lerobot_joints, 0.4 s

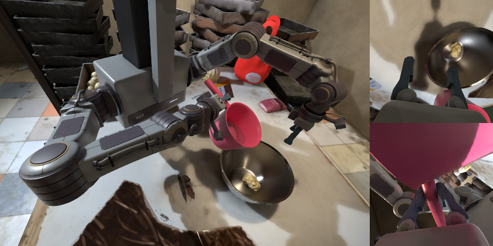R joints 109 31 87 120 6 -13 46, 277 111 312, -15 97 -21, -47 -25 -85, 16. L joints 139 1 -17 66 -34 -70 27, 490 269 225, 0 0 -100, 16 -99 0, 62. Torso joints 369. Base. Camera 491 -285 638, -47 51 -72, 67 74 9
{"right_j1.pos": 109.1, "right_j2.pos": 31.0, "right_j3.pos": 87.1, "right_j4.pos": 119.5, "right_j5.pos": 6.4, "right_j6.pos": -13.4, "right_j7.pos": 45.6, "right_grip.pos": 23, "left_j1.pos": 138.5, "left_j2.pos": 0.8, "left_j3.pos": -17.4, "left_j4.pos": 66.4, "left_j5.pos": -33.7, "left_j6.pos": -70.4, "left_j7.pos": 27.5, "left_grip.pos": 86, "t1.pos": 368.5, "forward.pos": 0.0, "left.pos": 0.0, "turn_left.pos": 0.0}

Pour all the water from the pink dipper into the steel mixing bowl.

{"right_j1.pos": 108.0, "right_j2.pos": 27.5, "right_j3.pos": 89.6, "right_j4.pos": 108.8, "right_j5.pos": 7.7, "right_j6.pos": -22.8, "right_j7.pos": 60.2, "right_grip.pos": 2, "left_j1.pos": 138.5, "left_j2.pos": 0.7, "left_j3.pos": -17.4, "left_j4.pos": 66.3, "left_j5.pos": -33.7, "left_j6.pos": -70.4, "left_j7.pos": 27.5, "left_grip.pos": 86, "t1.pos": 368.6, "forward.pos": 0.0, "left.pos": 0.0, "turn_left.pos": 0.0}
